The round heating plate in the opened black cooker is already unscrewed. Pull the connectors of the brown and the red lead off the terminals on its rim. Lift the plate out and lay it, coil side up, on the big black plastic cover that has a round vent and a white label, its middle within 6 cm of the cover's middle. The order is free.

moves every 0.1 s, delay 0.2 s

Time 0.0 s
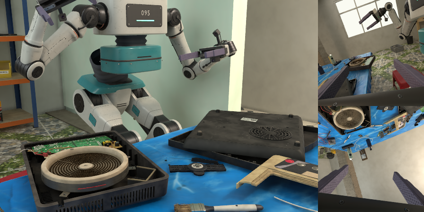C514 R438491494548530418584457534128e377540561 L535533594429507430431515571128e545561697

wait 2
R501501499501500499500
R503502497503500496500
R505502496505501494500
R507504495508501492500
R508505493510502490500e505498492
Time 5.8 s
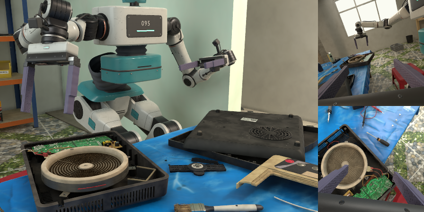C514 R429555449493594466408507539128e391514531 L535544594429507430431515571128e545572697

R499517497506502500460
R498521497507502499460
R498520497507502499460
R498520497507502500460
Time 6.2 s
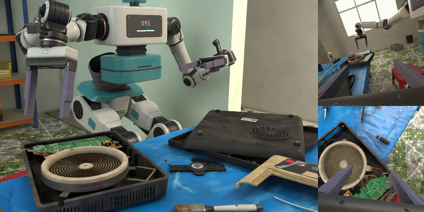C514 R428559449492595471409505541095e394515529 L535544594429507430431515571128e545572697

R499520497507501500460
R499518497506501499464
R499517498504501500500
R499514499
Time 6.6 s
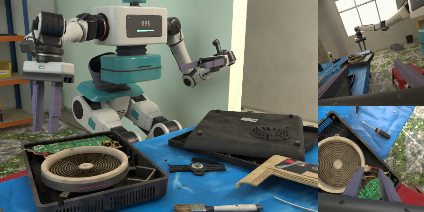C514 R427569447493598482410501543034e402516527 L535544594429507430431515571128e545572697

R500512499
R500511499
R500511500
hold
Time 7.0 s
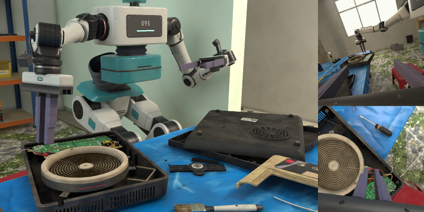C514 R427575447493599486410500544016e406517526 L535544594429507430431515571128e545572697

R500501499
hold
R500500500
hold
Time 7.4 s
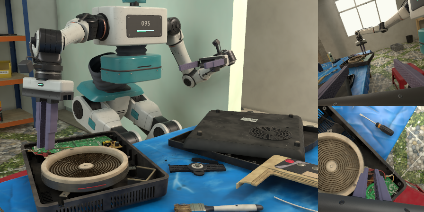C514 R427578447493599486410500544016e406519526 L535544594429507430431515571128e545572697

R500502501
R500505502500499500500
R500506501
R500505500
R500505500
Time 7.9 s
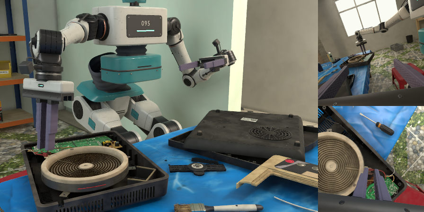C514 R427579447493599486410500544016e405519527 L535544594429507430431515571128e545572697

R500506500
R500506500
R500505500
R500503500
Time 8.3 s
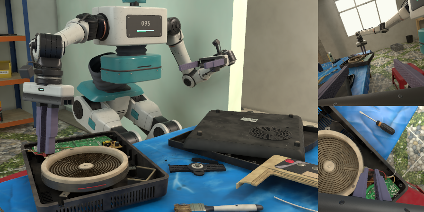C514 R427581447493599486410500543016e405520527 L535544594429507430431515571128e545572697

hold
hold
R500502500500499500484
hold
hold
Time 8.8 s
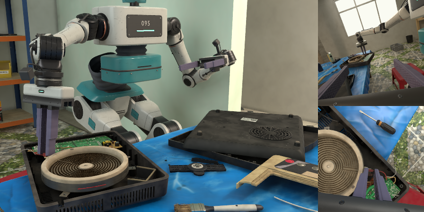C514 R427582447493599486410500543016e405520527 L535544594429507430431515571128e545572697

hold
hold
hold
R500502501501501502500
R500502500503501506500
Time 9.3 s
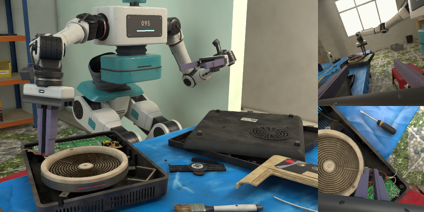C514 R427582447493599485410500543012e405521527 L535544594429507430431515571128e545572697

R500501500503500509500
R501500500502499511500
R500500500501499512500
R501500500500499512500
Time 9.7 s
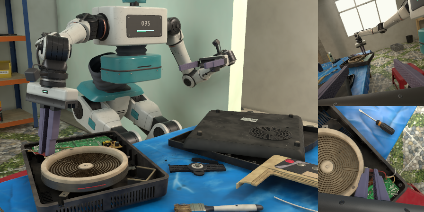C514 R427582447485598489410491543012e411519525 L535544594429507430431515571128e545572697

R500500500499499512500
R501500500499498511500
R501500500498497511500
R501500500498497511500
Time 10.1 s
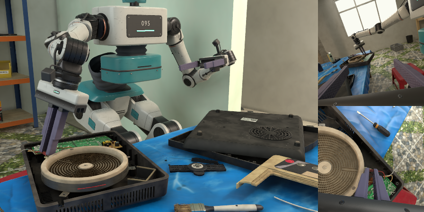C514 R428581447469594488413476543012e419518524 L535544594429507430431515571128e545572697

R501501500499497510500
R501501500500497510500
R501501500500497510500
R501501500500498510500
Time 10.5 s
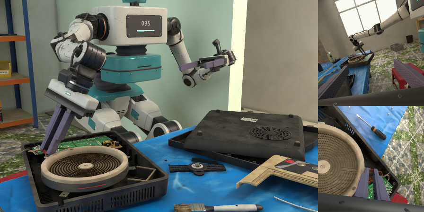C514 R428580447455588485416464541012e424519524 L535544594429507430431515571128e545572697

R501501500500498508500
hold
hold
R500501500501500496500
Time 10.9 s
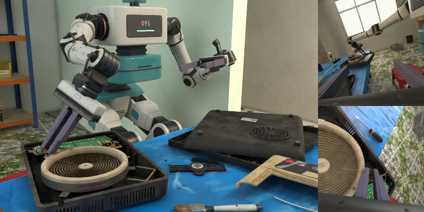C514 R428580447444581483421453539012e431520525 L535544594429507430431515571128e545572697

R499499500501501492500
R497498499500502491500
R496497500500502491500
R496498500500501491500
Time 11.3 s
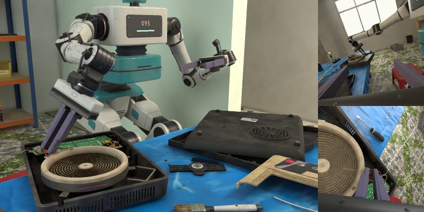C514 R428579447450585484417459539012e428519524 L535544594429507430431515571128e545572697

R495500500500501492500
R495501500501501492500
R495500500501501492500
R495500500500501492500
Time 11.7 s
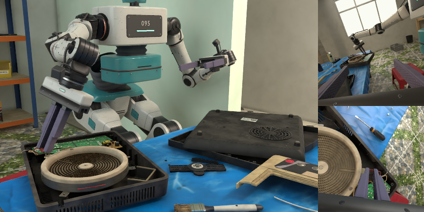C514 R426579447461591485414470541012e419519524 L535544594429507430431515571128e545572697

R496500500500501492510
R497500500500501495500
hold
hold
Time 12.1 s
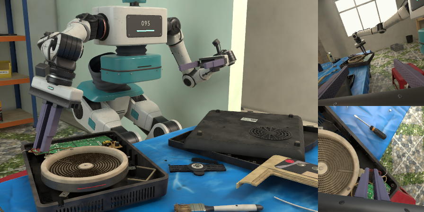C514 R424579447472595486411480542015e413519525 L535544594429507430431515571128e545572697

hold
hold
R504491501501497501500
R508484502501493502503
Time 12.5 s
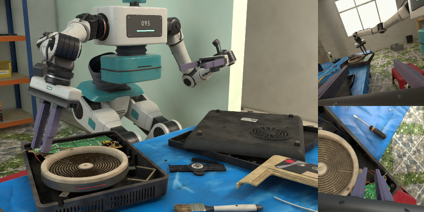C514 R424579447473595486411481542022e412519525 L535544594429507430431515571128e545572697

R512489502501487503500e497496500
R514497503502483504506e497498500
R516501503502482504500
R517502503502483504500
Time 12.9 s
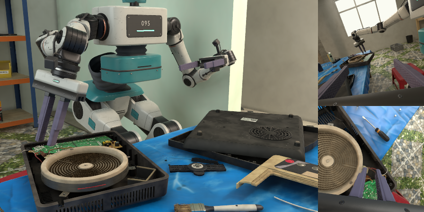C514 R428575448472594483407477528028e412518525 L535544594429507430431515571128e545572697

R517502504502482505500
R517501504502482505504
R517502503502482504500
R517503503502482504500
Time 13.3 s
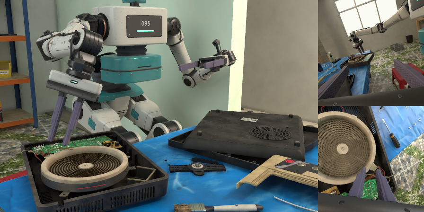C514 R436575449470593477405470501032e412519525 L535544594429507430431515571128e545572697

R517502503501482504500
R518502503501482505500
R518502503502482505500
R519502504502482504503
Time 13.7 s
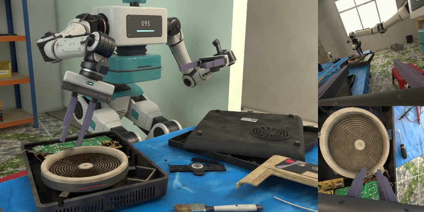C514 R443576451471591471411463474032e412520525 L535544594429507430431515571128e545572697

R518502504502482504500
R517503503502482504500
R518503503502483504500
R518502504502483504500
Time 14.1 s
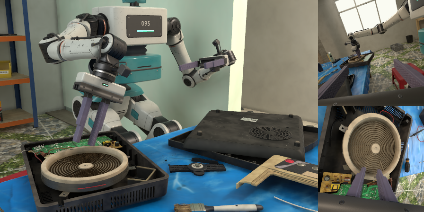C514 R451577452473590466425458449033e413521525 L535544594429507430431515571128e545572697

R518502504501482505500
R519502504501482505500
R520504504502482504500e504497499
R518504504502483504500
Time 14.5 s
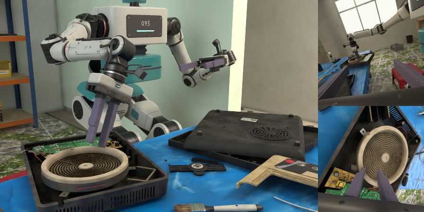C514 R459578454477589461445455430034e415521525 L535544594429507430431515571128e545572697

R509501502501490502500
R503500500
hold
R500500500500500500500
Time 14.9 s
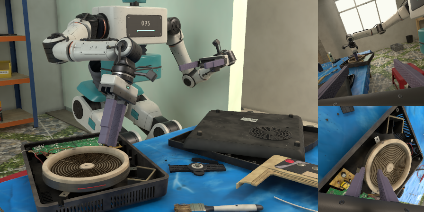C514 R465579455480589459462454420035e416521525 L535544594429507430431515571128e545572697

R499501500
R499505500
R500509500
R500511500
R500511500
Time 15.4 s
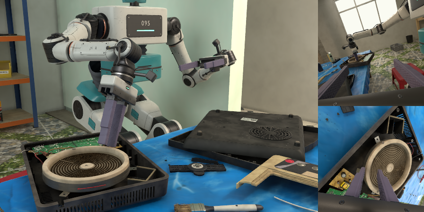C514 R465580455480589459462454420035e416521525 L535544594429507430431515571128e545572697

R500511500
R500511500
R500507500
hold
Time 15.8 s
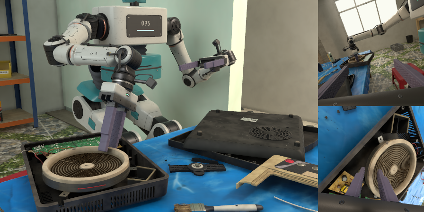C514 R465585455480589459462454420035e416523525 L535544594429507430431515571128e545572697

hold
R501500500500500500465
hold
hold
hold
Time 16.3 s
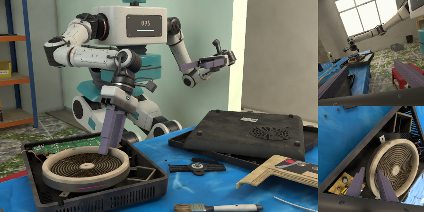C514 R465586455480589459462454420035e417523526 L535544594429507430431515571128e545572697

hold
hold
hold
hold
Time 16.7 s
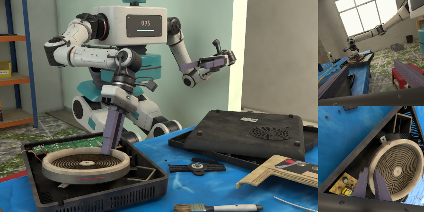C514 R465586455481589459462455420017e417523526 L535544594429507430431515571128e545572697

R499497500
R499492499
R501488497
R504486495
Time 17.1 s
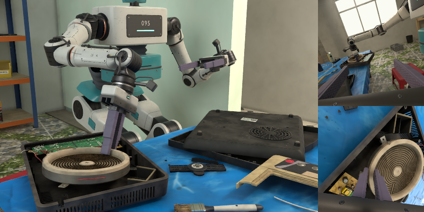C514 R465586455481589459462455419017e417523526 L535544594429507430431515571128e545572697

R507488492
R508490489
R509490489497500501500
R509487490
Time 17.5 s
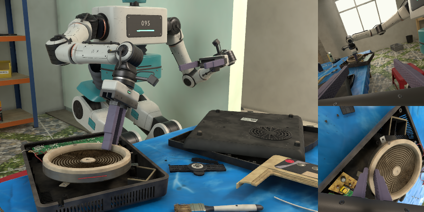C514 R467582453481590460461456419018e420522525 L535544594429507430431515571128e545572697

R506479494
R501472497
R501469499
R501472499
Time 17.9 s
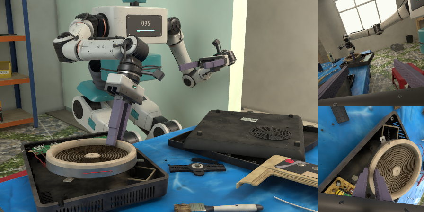C514 R470576449480589459461455420018e425519524 L535544594429507430431515571128e545572697

R500482500
R500493500
hold
hold
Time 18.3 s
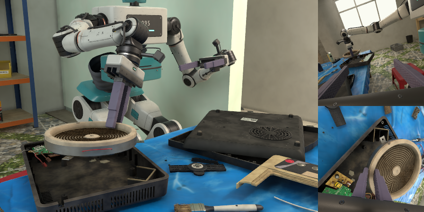C514 R471565449481589459462455420018e426515523 L535544594429507430431515571128e545572697

R506492504499497501500
R512487509499495501500
R520488516498491500500
R527492522499488500500e498497499
